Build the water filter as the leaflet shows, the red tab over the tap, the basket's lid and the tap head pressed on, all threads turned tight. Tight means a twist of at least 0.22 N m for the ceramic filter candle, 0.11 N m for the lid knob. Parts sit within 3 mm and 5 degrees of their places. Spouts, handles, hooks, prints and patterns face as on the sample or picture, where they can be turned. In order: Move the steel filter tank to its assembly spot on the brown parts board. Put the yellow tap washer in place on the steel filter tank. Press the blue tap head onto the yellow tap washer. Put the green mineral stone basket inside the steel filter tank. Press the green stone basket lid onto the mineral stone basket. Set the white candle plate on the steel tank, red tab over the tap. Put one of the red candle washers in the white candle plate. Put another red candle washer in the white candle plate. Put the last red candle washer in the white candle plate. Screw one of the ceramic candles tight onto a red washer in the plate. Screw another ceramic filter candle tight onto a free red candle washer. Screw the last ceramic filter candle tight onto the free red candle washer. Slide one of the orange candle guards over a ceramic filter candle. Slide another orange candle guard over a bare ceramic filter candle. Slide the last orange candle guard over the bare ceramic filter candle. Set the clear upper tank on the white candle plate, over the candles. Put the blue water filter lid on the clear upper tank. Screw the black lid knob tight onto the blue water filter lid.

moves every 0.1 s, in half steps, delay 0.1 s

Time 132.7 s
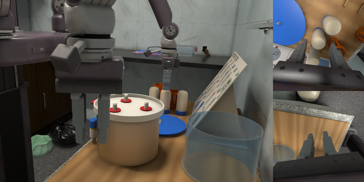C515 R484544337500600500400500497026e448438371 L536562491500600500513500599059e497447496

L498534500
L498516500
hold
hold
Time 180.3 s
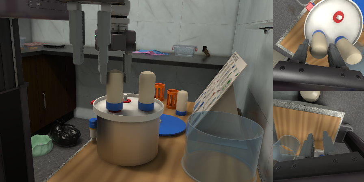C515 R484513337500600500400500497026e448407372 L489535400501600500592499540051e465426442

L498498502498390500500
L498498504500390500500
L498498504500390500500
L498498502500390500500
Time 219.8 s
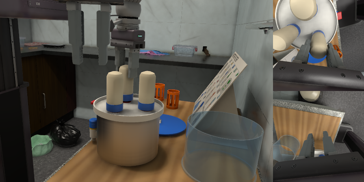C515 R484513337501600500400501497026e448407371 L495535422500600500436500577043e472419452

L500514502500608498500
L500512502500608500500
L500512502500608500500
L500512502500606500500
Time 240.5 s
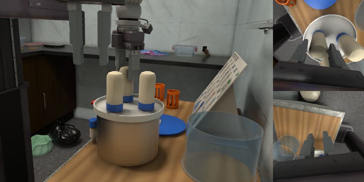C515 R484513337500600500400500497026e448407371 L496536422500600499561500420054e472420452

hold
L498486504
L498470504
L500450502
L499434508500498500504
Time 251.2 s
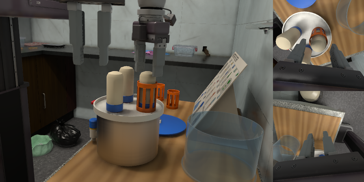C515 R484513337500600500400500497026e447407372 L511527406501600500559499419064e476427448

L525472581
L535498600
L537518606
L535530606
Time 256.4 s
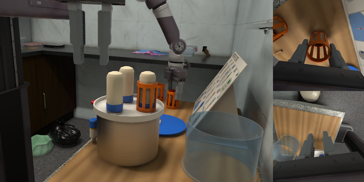C515 R484513337500600500400500497026e447407372 L547576509500600500555500416054e506463507

L498468498
L493444492500502500500
L487422483500504500500
L478410463500506500500
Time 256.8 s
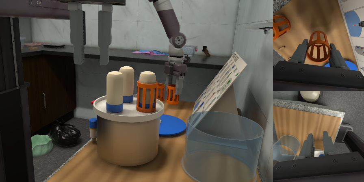C515 R485513337500600500400500497026e447407372 L547568508501600500554500416054e506456507

L466412446500506502500
L460420432500506502500
L455430423498506502500
L453440417498506502500
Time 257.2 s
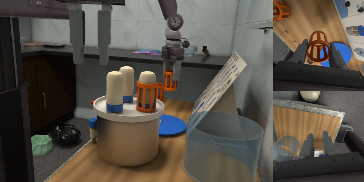C515 R484513337500600500400500497026e447407372 L540550495502600501550500414054e503436500

L450444415
L450448413500506502500
L450448413500506502500
L448448411498506502500
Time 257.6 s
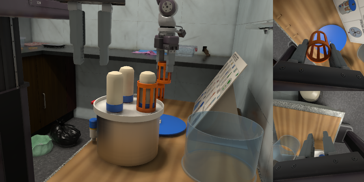C515 R484513337500600500400500497026e447407371 L532540479502600501547500412054e496422488

L448448411498504502500
L450448413498504502500
L450448413498506502500
L450448413498506502500
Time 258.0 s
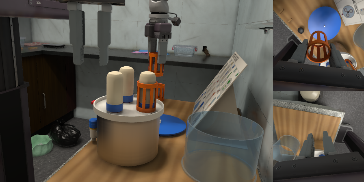C515 R484513337500600500400500497026e447407371 L520527458501600500544500410054e487413477

L450448413500506502500e449478461
L450448413500506502500e450480467
L450448413498506502500e454480465
L450446413498504500500e460480465
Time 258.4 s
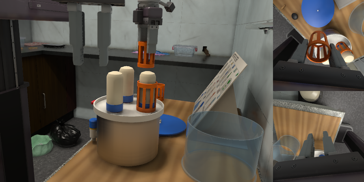C515 R484513337500600500400500497026e447408372 L510517439501600500540500408054e476407469

L450450413498504500500e460486465
L450450413498506502500e466490466
L450452411500506502500
L448462409500506502500
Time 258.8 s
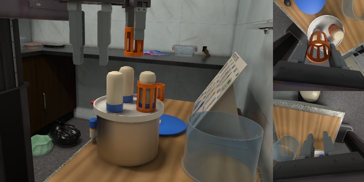C515 R484513337500600500400500497026e447408372 L499506420501600500536500407054e467403462

L448480411498506502500
L457516427498508500500
L469548448498508500500
L484550473498506500500
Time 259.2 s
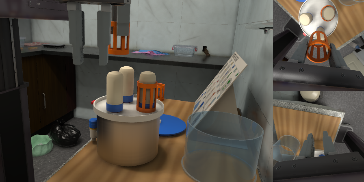C515 R484513337501600500400500497026e447407372 L490506403501600501531500405054e462406452

L493536492
L498518502
L498504504
hold
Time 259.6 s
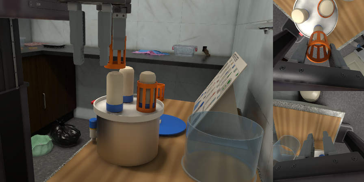C515 R484513337500600500400500497026e447407372 L489512400500600500530500405054e462412448

hold
L500510502
L500524502
L500544504
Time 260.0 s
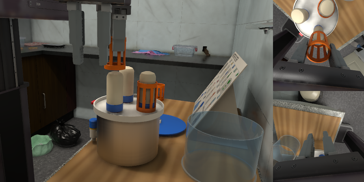C515 R484513337500600500400500497026e447407372 L489514400500600500530500405054e462412448

L498562504
L498572504
L498570502
L498554502
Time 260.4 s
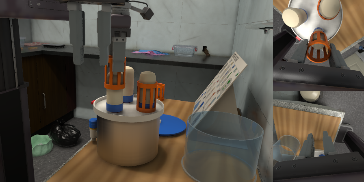C515 R484513337500600500400500497026e447407372 L489528400500600500530500405054e464421445

L498534504
L498516504
L500504502500500500500
L498498502
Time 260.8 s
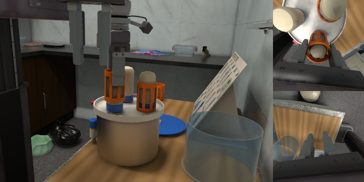C515 R484513337500600500400500497026e447407372 L489535400500600500530500405054e465427443

hold
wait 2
L500498504
hold
hold
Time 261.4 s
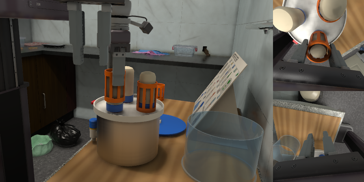C515 R484513337500600500400500497026e447407372 L489535401500600500530500405054e465427443

L498498504
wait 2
L498504502
L498514502
L498520502
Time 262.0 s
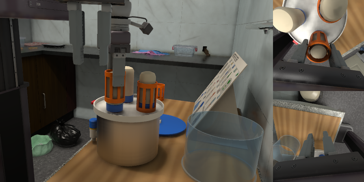C515 R484513337500600500400500497026e447407372 L489536401500600500530500405054e465427443

L498524502
L498526504
L498522504
L498512504
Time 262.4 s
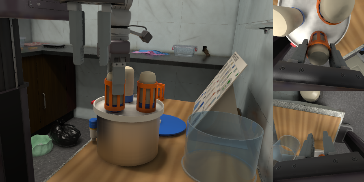C515 R484513337500600500400500497026e447407372 L489541401500600500530500405054e466432442

hold
hold
L498498502500500500510
hold
hold
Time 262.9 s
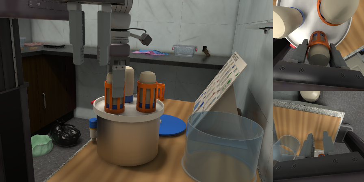C515 R484513337500600500400500497026e447407372 L489542401500600500530500405063e466433441

hold
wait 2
L500486502
L500470502
L498448502
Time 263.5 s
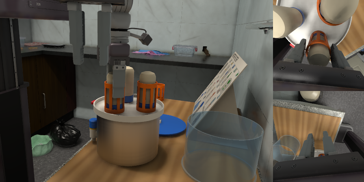C515 R484513337500600500400500497026e447407372 L489541401500600500530500405064e466432441

L496434504
L498424504
L501422508500498500500
L510424533500494500500
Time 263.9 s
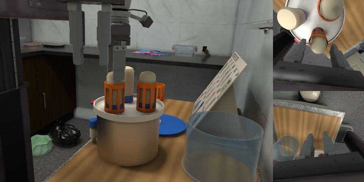C515 R484513337500600500400500497026e447407372 L489529401500600500530500405064e464422444

L518434563500490500500
L526462589500490500500
L533492602502492500500
L533516608502494500500
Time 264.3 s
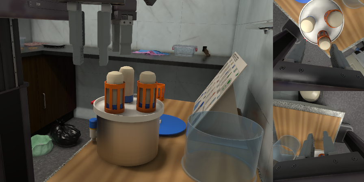C515 R484513337500600500400500497026e447407372 L493516412501600499535499406064e465409454

L533526608502494500500
L533530606502492500500
L533532606502492500500
L533534606500494500500
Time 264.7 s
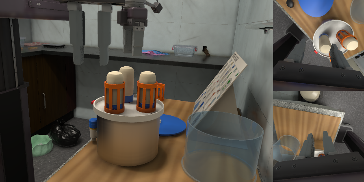C515 R484513337500600500400500497026e447407372 L500521434500600500540499408064e471407464

L531534606500494500500
L531532608502494500500
L533532606502494498500
L533534606502494498500
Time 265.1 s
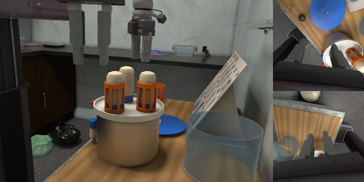C515 R484513337500600500400500497026e447407372 L506527453500600499544499410064e479409474

L533534606502492498500
L533534606502492500500
L533532606502494500503
L533532606502494498500
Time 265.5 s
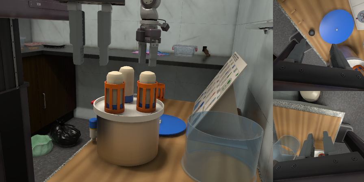C515 R484513337500600500400500497026e447407372 L514534475500600500548500412064e488414487

L533534606502494498500
L533534606500494498500
L533534606500492498500
L533534606502494500500
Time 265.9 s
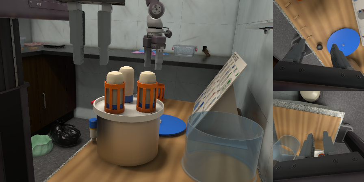C515 R484513337500600500400500497026e447407372 L522542500500600499553499415067e494421502

L533534606502494500500
L533536604502494498500
L531540600502494498500
L526546589502494498500
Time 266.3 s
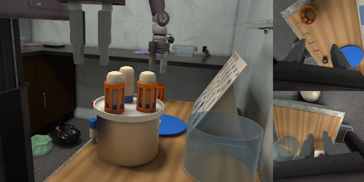C515 R484513337500600500400500497026e447407372 L529550522500600499557499418067e498430517

L521550573502492498500
L513546543
L505534516502496500500
L498518502
